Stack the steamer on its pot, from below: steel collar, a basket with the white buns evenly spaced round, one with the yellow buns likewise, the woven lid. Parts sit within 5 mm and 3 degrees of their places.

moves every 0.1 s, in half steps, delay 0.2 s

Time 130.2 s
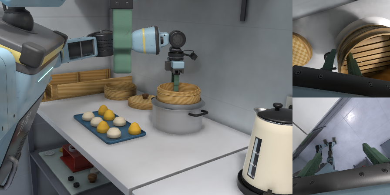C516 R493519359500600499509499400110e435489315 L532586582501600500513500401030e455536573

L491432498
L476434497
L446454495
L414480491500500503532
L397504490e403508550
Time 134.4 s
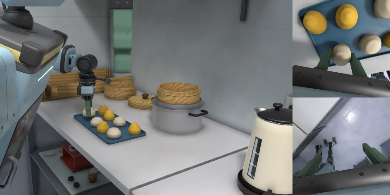C516 R493519359500600499509499400110e435489315 L442607570500600499507499400047e365543578

L584430502500530500500e589496538
L588436500502536501500
L589440501500536500500
L591446500500536500500
L594446500500536500500
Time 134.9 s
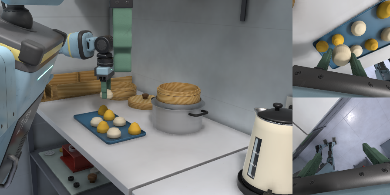C516 R493519359500600499509499400110e434488315 L464588570500600499479499402047e389541587

L596450499500536500500
L598454501500536500500
L601460501501536498500
L603464500501536498500
L602472502500536500500
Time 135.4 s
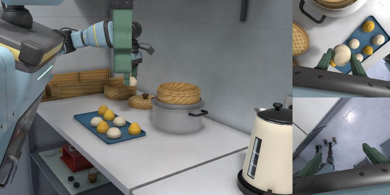C516 R493519359500600499509499400110e434488315 L491575570500600499447499415047e417536588

L605478502500536500500
L603490500501532498500
L603502500501528498500e588484460
L585514503501518498500e576490463
L561520503501508498500
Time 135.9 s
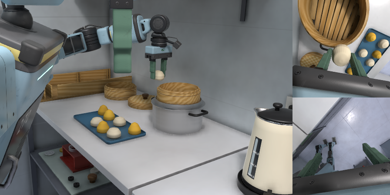C516 R493519359500600499509499400110e435489315 L519571570499600499423499436047e444532580

L533516502
L511508502501500498500
hold
hold
L500524500
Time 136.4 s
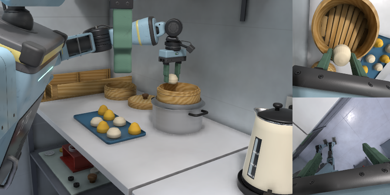C516 R493519359500600499509499400110e435489315 L528574570500600500421499439047e452532575

L500548500
L499562502
L500558500
L498542499
L500522500500500500515
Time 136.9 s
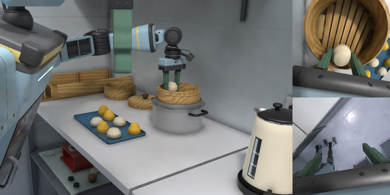C516 R493519359500600499509499400110e435489315 L527584571500600500421500439047e451536576

hold
L500502500
hold
L500496500
L500470500
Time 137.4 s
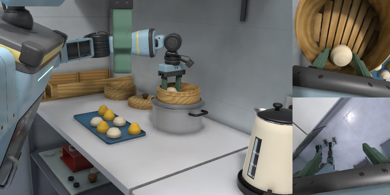C516 R493519359500600499509499400110e435489315 L527588570500600500421500439062e450538576

L498442499e501474498
L490428496e493468502
L473432495500504500500
L441450488498512499500
L412472482498522499500
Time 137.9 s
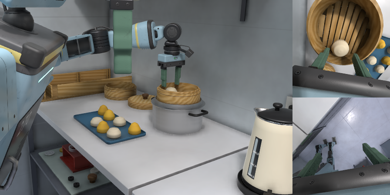C516 R493519359500600499509499400110e435489315 L526576570500600500421500439062e450534576

L397488478496530499500
L395498477496534499500
L396510475496536499500
L398518474496536499500
L396528475494536500500
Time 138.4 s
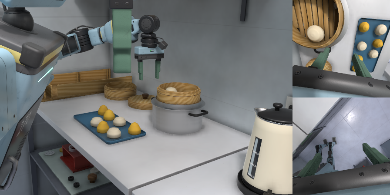C516 R493519359500600499509499400110e435489315 L499571564502600497407501463062e426535587

L398534477494538500500
L402542478494538500500
L408550478494536500500
L412560479494536500500
L418566481496536502500e419514490
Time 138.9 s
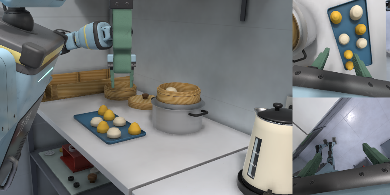C516 R493519359500600499509499400110e435489315 L474579558501600493400501494062e405539589

L427572483496532502500e427516486
L438576486496528502500
L454568489497520500500
L467554492
L484530497500502500500
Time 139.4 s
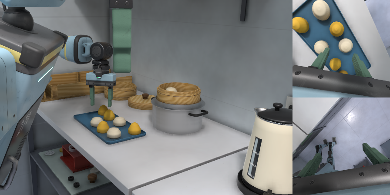C516 R493519359500600499509499400110e435489315 L453600553498599489403501524062e382541585

hold
L500500500
hold
L500504500
L500530500499500502500
L500556500
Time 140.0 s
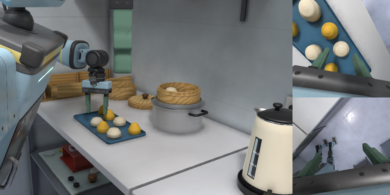C516 R493519359500600499509499400110e435489315 L451604553498599489403501525062e380541584

L500558500
L500546500e510504504
L500524500e504508501
L502508501
hold
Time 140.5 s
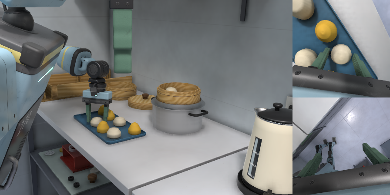C516 R493519359500600499509499400110e435489315 L451615553497599488403500525062e383541585

L500498500500500500485
hold
L500500500
L500500500500500500497
hold
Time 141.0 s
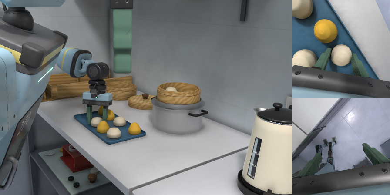C516 R493519359500600499509499400110e435489315 L451616553497599488403500525047e383541585

hold
L500496500
L503470500
L508438499500498500500
L527418500500492500500
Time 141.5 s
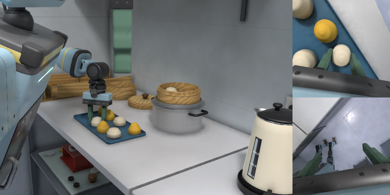C516 R493519359500600499509499400110e435489315 L451614553497599488403500525045e382541585

L549412498500484500500
L569416500500478500500
L581422499500472500500
L586428499500468500500
L592434498500468500500
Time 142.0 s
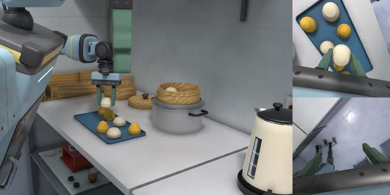C516 R493519359500600499509499400110e435489315 L466591553499599488400500509045e394540588

L595440498500468500500
L598444498500468500500
Re498500499 L600448498500468500500e596476488
L602452499500468500500e592472483
L605458499501468498500e593474476
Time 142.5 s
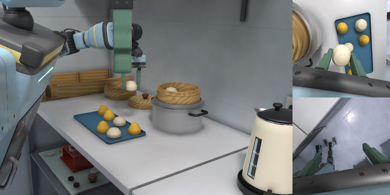C516 R493519359500600499509499400110e435489315 L489576552502599488402500482045e415538588

L608468499501468498500e590478470
L612478500501468498500e591482463
L612488500500468500500e589482456
L609506500500472500500
L606518500500476497500
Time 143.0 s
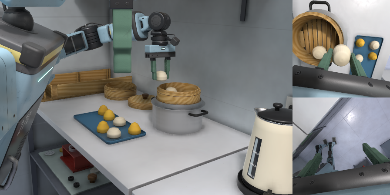C516 R493519359500600499509499400110e435489315 L521567552505599490413499451045e446530578

L588534500501482498500
L564538500
L533526502501498498500
hold
hold
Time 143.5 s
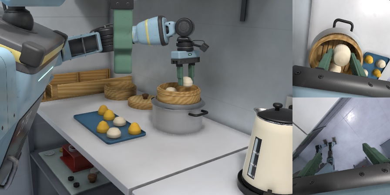C516 R493519359500600499509499400110e435489315 L541573552506599490420499439045e461531568

hold
L500502500
hold
hold
hold
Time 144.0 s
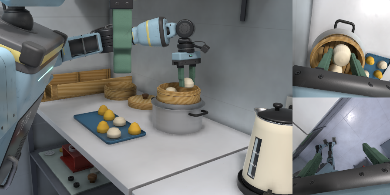C516 R493519359500600499509499400110e435489315 L541574552507599491421500439045e462531567

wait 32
L500522500
L502546501
L502562501e499520504
L502560501
L500542500
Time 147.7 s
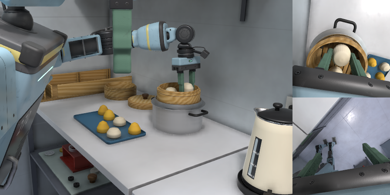C516 R493519359500600499509499400110e435489315 L542582552507599491421500439045e462535568

L500520497500500500517
L500506497
L500502500
hold
L502496501
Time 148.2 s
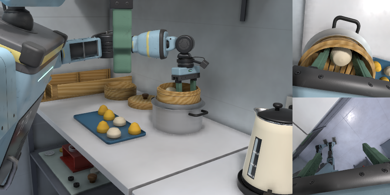C516 R493519359500600499509499400110e435489315 L542588552507599491421500439062e461537568

L500472500
L498444499
L490430496
L477432490500496500500
L446450479503488503500e463478526
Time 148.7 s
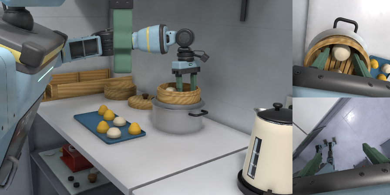C516 R493519359500600499509499400110e435489315 L541580552507599491421500439062e462535568

L417470470505480504500e443486540
L401486464506474505500e440492541
L400496462505470507500e441500536
L400508462505468507500e447502530
L400514462503466508500
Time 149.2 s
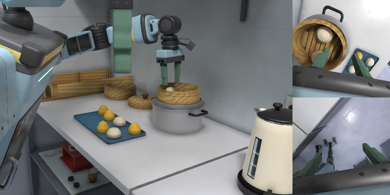C516 R493519359500600499509499400110e435489315 L520570544505600496434500425062e448530577

L400524462505466510500
L403532462505466510500
L407540463502466510500
L408548465502466510500
L414560467502466510500
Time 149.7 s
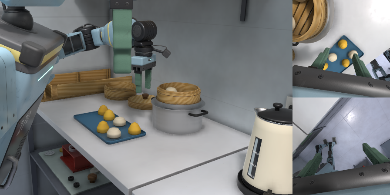C516 R493519359500600499509499400110e435489315 L496576534499600501457500410062e438532582

L424570471502468510500
L435580474501470508500e481518507
L448582478499474507500e485518505
L465572485499484504500e493518502
L480558493500492503500
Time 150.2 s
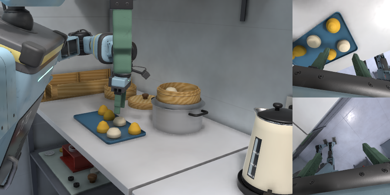C516 R493519359500600499509499400110e435489315 L475594527491600501486500401062e431537585

L490532496
hold
hold
hold
L502530501499500502500
L502558501
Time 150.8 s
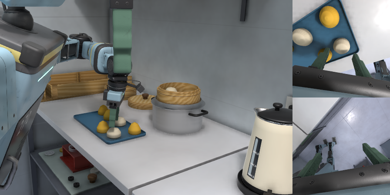C516 R493519359500600499509499400110e435489315 L471604525489599501492500400062e430540586

L500560500
L500546500
L500524500
hold
L501500498
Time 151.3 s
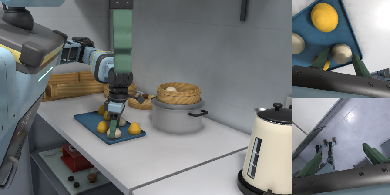C516 R493519359500600499509499400110e435489315 L471615525488599500492499400062e431544585

L500500500500500500485
L500500500
hold
L500500500500500500497
hold
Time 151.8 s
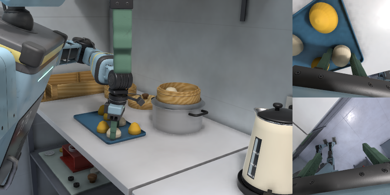C516 R493519359500600499509499400110e435489315 L471616525488599500492499400047e432545585

hold
L500496500
L502472501
L509442505498498499500
L528422514500490500503
